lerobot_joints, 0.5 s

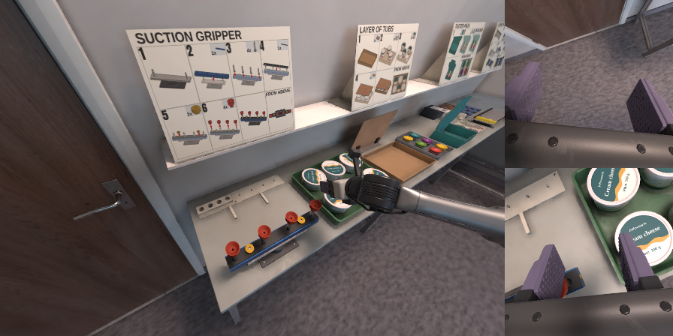R joints 75 87 -77 128 -135 63 65, 481 -444 209, 73 -17 -66, -22 -98 1, 61. L joints 66 122 -40 136 -72 64 0, 293 456 370, 62 -4 -79, -34 -91 -22, 94. Torso joints 329. Base. Head -24 42. Camera 236 -34 635, 68 -30 -67, -41 -91 0
{"right_j1.pos": 74.6, "right_j2.pos": 87.1, "right_j3.pos": -76.6, "right_j4.pos": 128.5, "right_j5.pos": -134.8, "right_j6.pos": 63.1, "right_j7.pos": 64.8, "right_grip.pos": 64, "left_j1.pos": 65.8, "left_j2.pos": 122.2, "left_j3.pos": -39.5, "left_j4.pos": 136.5, "left_j5.pos": -72.3, "left_j6.pos": 63.9, "left_j7.pos": 0.0, "left_grip.pos": 100, "t1.pos": 328.7, "forward.pos": 0.0, "left.pos": 0.0, "turn_left.pos": 0.0, "pan.pos": -23.9, "tilt.pos": 41.8}

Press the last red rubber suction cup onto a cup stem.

{"right_j1.pos": 72.5, "right_j2.pos": 92.2, "right_j3.pos": -75.8, "right_j4.pos": 118.7, "right_j5.pos": -130.6, "right_j6.pos": 52.9, "right_j7.pos": 56.6, "right_grip.pos": 64, "left_j1.pos": 65.8, "left_j2.pos": 122.2, "left_j3.pos": -39.5, "left_j4.pos": 136.5, "left_j5.pos": -72.3, "left_j6.pos": 63.9, "left_j7.pos": 0.1, "left_grip.pos": 100, "t1.pos": 328.7, "forward.pos": 0.0, "left.pos": -0.2, "turn_left.pos": 0.0, "pan.pos": -23.9, "tilt.pos": 41.8}
